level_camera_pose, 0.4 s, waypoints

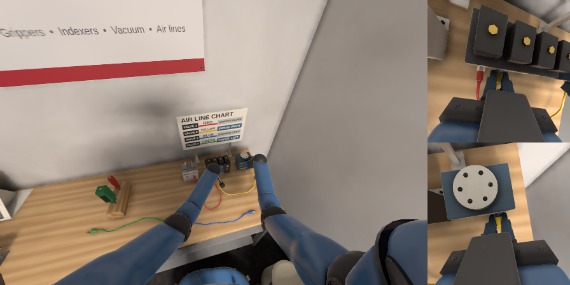R 249 807 612, -2 87 50, 97 -12 23, 14. L 18 806 554, 8 85 52, 95 -23 23, 14. Base. Camera 1748, 0 69 72, 100 0 0
R562702403498587550597488523014 L504702388508585552595477523014 B500500500

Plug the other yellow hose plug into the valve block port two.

R562702403498587550597488523028 L504702389508585552595477523028
